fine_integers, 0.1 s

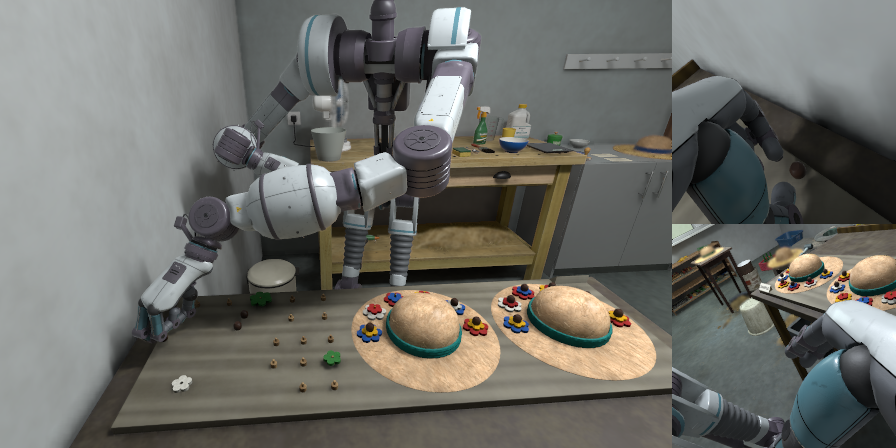R 223 -175 202, -69 37 -62, 51 86 -4, 119, tips 21 -14 152, 30 130 154, 6 130 155. L 761 -267 39, 2 -14 -99, -99 11 -3, 13, tips 24 -35 133, 26 -82 135, 9 -55 92. Base. Camera 1189 247 541, -86 -30 -41, -32 95 -1
22272,-17482,20215,-6136,-21653,-2369,11900,2128,-1358,15191,2992,12959,15360,576,13027,15451,76145,-26731,3901,20409,-22778,1729,1321,2387,-3468,13311,2588,-8192,13471,888,-5466,9244,0,0,0

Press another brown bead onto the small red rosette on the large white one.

22235,-17460,20200,-6139,-21650,-2373,11900,2125,-1353,15192,2996,12954,15362,572,13023,15453,76078,-26602,3819,20423,-22756,1803,1298,2394,-3472,13314,2561,-8251,13456,890,-5455,9184,2,-2,0
